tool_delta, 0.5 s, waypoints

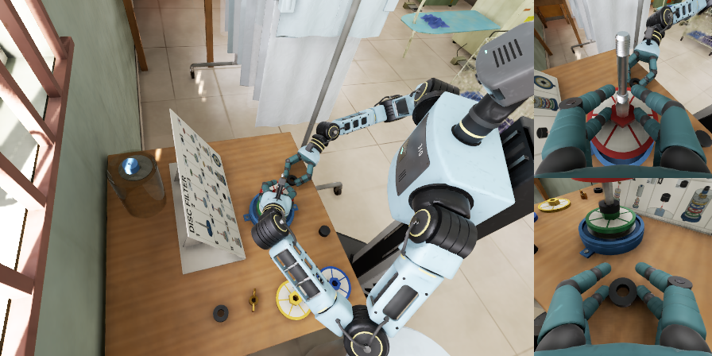R 206 820 587, -54 50 -68, -78 0 63, 31, tips 19 -23 131, 19 24 131, -19 27 132, -19 -27 132. L 131 704 454, 20 50 84, 97 0 -23, 20, tips 19 18 131, 19 -18 131, -19 -22 132, -19 21 132. Base. Camera 848, 11 81 57, 99 -13 0

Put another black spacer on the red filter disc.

R500500500500500500469t500508497i500488495m500485495r500516495 L463501520500499500500t500500500i500500500m500538480r500462481 B500500500
